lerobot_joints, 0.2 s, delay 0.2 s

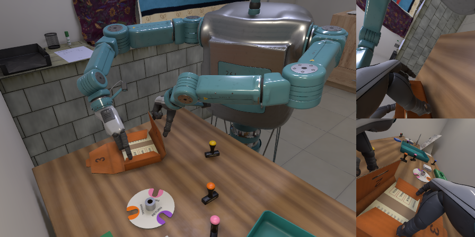R joints 101 51 -102 82 123 -48 -31, 574 -221 855, -17 16 -97, 63 77 2, 64, tips 18 -8 123, 15 98 125, 6 44 74. L joints 98 1 -95 77 115 -44 -62, 450 -178 878, 16 -25 -95, 52 84 -14, 54, tips 15 0 124, 15 -93 125, 6 -44 74. Torso joints 213. Base. Camera 1013 247 1339, -72 -45 -53, -51 86 -3
{"right_j1.pos": 101.3, "right_j2.pos": 51.1, "right_j3.pos": -102.4, "right_j4.pos": 82.1, "right_j5.pos": 122.9, "right_j6.pos": -47.5, "right_j7.pos": -30.9, "right_grip.pos": 67, "right_thumb_x.pos": 18.0, "right_thumb_y.pos": -8.1, "right_thumb_z.pos": 123.1, "right_index_x.pos": 15.2, "right_index_y.pos": 97.6, "right_index_z.pos": 125.5, "right_middle_x.pos": 6.1, "right_middle_y.pos": 44.0, "right_middle_z.pos": 74.1, "left_j1.pos": 97.6, "left_j2.pos": 0.5, "left_j3.pos": -94.9, "left_j4.pos": 77.2, "left_j5.pos": 115.5, "left_j6.pos": -44.4, "left_j7.pos": -62.4, "left_grip.pos": 56, "left_thumb_x.pos": 14.6, "left_thumb_y.pos": 0.4, "left_thumb_z.pos": 124.3, "left_index_x.pos": 15.4, "left_index_y.pos": -93.3, "left_index_z.pos": 125.3, "left_middle_x.pos": 6.1, "left_middle_y.pos": -43.8, "left_middle_z.pos": 74.1, "t1.pos": 213.3, "forward.pos": 0.0, "left.pos": 0.0, "turn_left.pos": 0.0}

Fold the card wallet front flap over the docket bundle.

{"right_j1.pos": 100.7, "right_j2.pos": 50.6, "right_j3.pos": -103.1, "right_j4.pos": 81.3, "right_j5.pos": 122.4, "right_j6.pos": -47.7, "right_j7.pos": -30.8, "right_grip.pos": 61, "right_thumb_x.pos": 15.0, "right_thumb_y.pos": -6.2, "right_thumb_z.pos": 123.0, "right_index_x.pos": 14.8, "right_index_y.pos": 90.0, "right_index_z.pos": 126.7, "right_middle_x.pos": 6.1, "right_middle_y.pos": 44.0, "right_middle_z.pos": 74.3, "left_j1.pos": 97.5, "left_j2.pos": 0.3, "left_j3.pos": -94.8, "left_j4.pos": 76.8, "left_j5.pos": 115.6, "left_j6.pos": -44.6, "left_j7.pos": -62.6, "left_grip.pos": 56, "left_thumb_x.pos": 14.6, "left_thumb_y.pos": -0.3, "left_thumb_z.pos": 124.4, "left_index_x.pos": 15.3, "left_index_y.pos": -93.4, "left_index_z.pos": 125.3, "left_middle_x.pos": 6.1, "left_middle_y.pos": -43.8, "left_middle_z.pos": 74.5, "t1.pos": 212.8, "forward.pos": 0.0, "left.pos": 0.1, "turn_left.pos": 0.0}
